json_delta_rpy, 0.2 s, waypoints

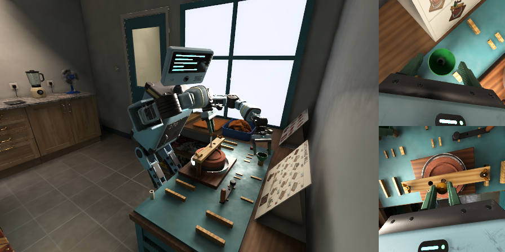R 414 -76 271, 26 1 -97, 4 -100 0, 26. L 684 141 97, 28 -38 -88, -81 -59 0, 86. Base. Camera 800 -944 651, -49 79 -35, 85 53 1

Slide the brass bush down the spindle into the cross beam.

{"right": {"position": {"x": 0.1, "y": 0.0, "z": -2.0}, "grip": 0.00}, "left": {"position": {"x": -0.1, "y": 0.0, "z": 0.0}}, "base": {"forward": 0.0, "left": -0.1, "turn_left": 0.0}}
